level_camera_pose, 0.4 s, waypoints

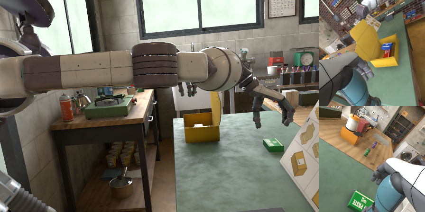R 409 354 1062, 7 100 0, 100 -7 -6, 81, tips 21 7 153, 30 109 155, 6 108 155. L 127 312 1597, 5 100 -8, -51 9 85, 60, tips 22 -18 153, 30 -98 155, 6 -98 154. Base. Camera 1280, -2 23 97, 100 9 0
R602588515507600500600493494081t500500500i500500500m500500500 L532578649505600492449509585060t500500500i500500500m500500500 B500500500

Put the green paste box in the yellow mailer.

R603602515507600500600493494075t500503500i500496500m500497500 L532578649505600493449509586059 B500500499
